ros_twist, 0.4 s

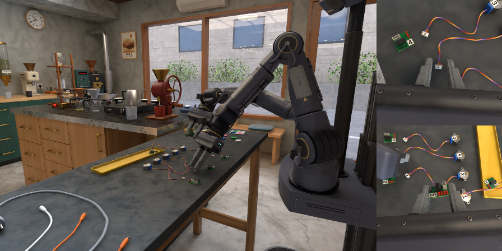R 536 151 101, 20 68 -70, 98 -11 17, 31. L 458 287 27, 36 51 -79, 81 -58 0, 24. Camera 148 1040 349, 40 -89 -21, -91 -41 0

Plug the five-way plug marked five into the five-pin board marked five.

right_twist: {linear: {x: 0.000, y: 0.000, z: 0.000}, angular: {x: 0.00, y: 0.00, z: 0.00}}
right_gripper: {position: 0.021}
left_twist: {linear: {x: 0.008, y: 0.012, z: -0.019}, angular: {x: 0.01, y: -0.01, z: 0.03}}
left_gripper: {position: 0.024}
